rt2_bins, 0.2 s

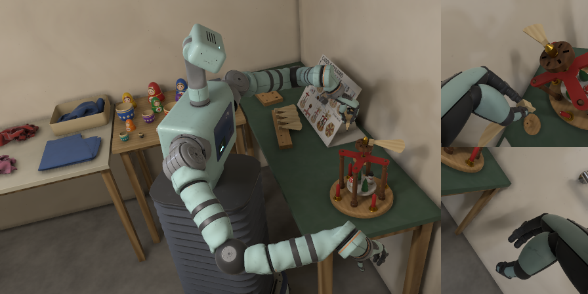R 574 -272 942, 0 0 -100, 72 70 0, 35, tips 12 15 104, 18 63 106, 4 63 105. L 477 237 1087, -6 1 -100, -99 -16 6, 1, tips 13 -28 104, 15 -46 106, 6 -38 53. Base. Camera 548 -1029 1897, -35 74 -57, 93 32 -16

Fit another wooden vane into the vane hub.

0 128 128 128 128 128 128 144 128 128 128 128 128 128 128 128 128 148 100 137 130 129 160 255 128 128 128 128 128 128 128 128 128 128 128 128
